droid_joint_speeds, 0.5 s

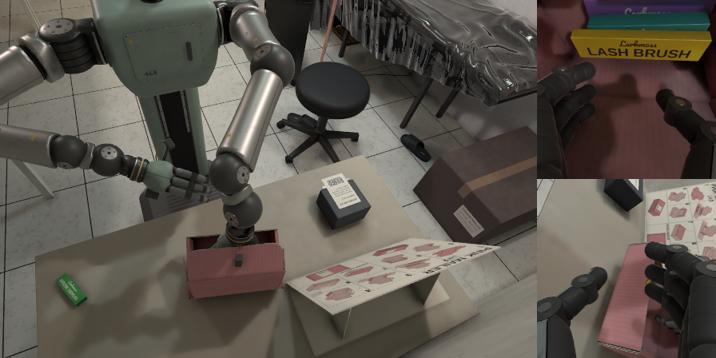R joints 88 62 -101 132 -16 -7 116, 491 -21 180, 37 82 -42, 64 10 76, 37, tips 0 -28 145, 23 26 147, 0 26 146, -23 25 147. L joints 106 -3 -120 49 -65 30 38, 701 -8 116, 13 -13 -98, 34 94 -8, 59, tips 0 39 145, 23 -37 147, 0 -38 147, -23 -39 147. Torso joints 655. Base. Camera 970 -94 898, -51 28 -81, 39 92 7

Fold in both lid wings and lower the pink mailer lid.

[0.00, 0.01, 0.00, 0.00, 0.00, 0.01, 0.00, 0.71, 0.000, 0.000, 0.000, 0.000, 0.000, 0.000, 0.000, 0.000, 0.000, 0.000, 0.000, 0.000, -0.12, 0.11, 0.08, 0.24, 0.07, -0.24, 0.10, 0.53, 0.000, 0.000, 0.000, 0.000, 0.000, 0.000, 0.000, 0.000, 0.000, 0.000, 0.000, 0.000, 0.000, 0.000, 0.000, 0.000]
